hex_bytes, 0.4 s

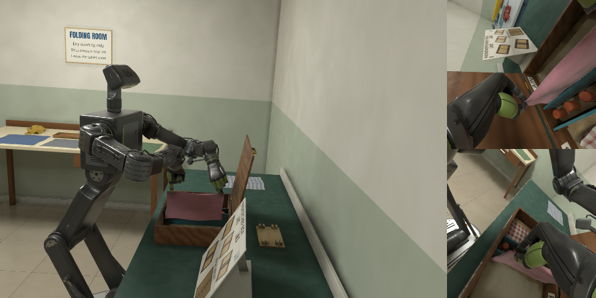R -195 596 1670, 0 100 0, -1 0 100, 0, tips 14 32 125, 18 45 124, 6 45 64, -10 43 57, -21 42 52. L 25 596 1665, 43 90 1, -1 -1 100, 0, tips 13 -38 123, 17 -51 124, 7 -45 63, -10 -43 56, -22 -41 51. Base. Camera 777, 1 23 97, 100 -6 0

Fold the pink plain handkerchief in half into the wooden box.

7FD8448DE800800800FFF8008008008008008008008008008008008008008008008638498C8800800800FFF800800800800800800800800800800800800800800800800800800
